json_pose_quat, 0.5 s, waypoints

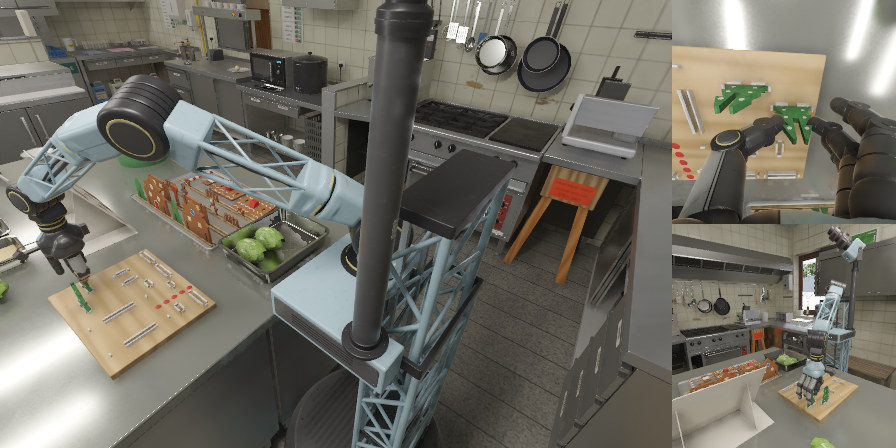R 764 458 87, 5 -1 -100, 100 4 5, 30, tips 0 -11 175, 30 68 178, 0 43 178, -30 68 178. Base. Camera -263 559 794, 51 -64 -57, -77 -64 3
{"arm": {"position": [0.764, 0.458, 0.087], "rotation": [0.020, 0.694, 0.719, 0.015], "gripper": 0.030, "thumb": [0.000, -0.011, 0.175], "index": [0.030, 0.068, 0.178], "middle": [0.000, 0.043, 0.178], "ring": [-0.030, 0.068, 0.178]}, "base": [0.000, 0.000, 0.000]}

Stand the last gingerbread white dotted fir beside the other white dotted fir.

{"arm": {"position": [0.764, 0.458, 0.085], "gripper": 0.047, "thumb": [0.000, -0.020, 0.176], "index": [0.030, 0.069, 0.178], "middle": [0.000, 0.053, 0.178]}}
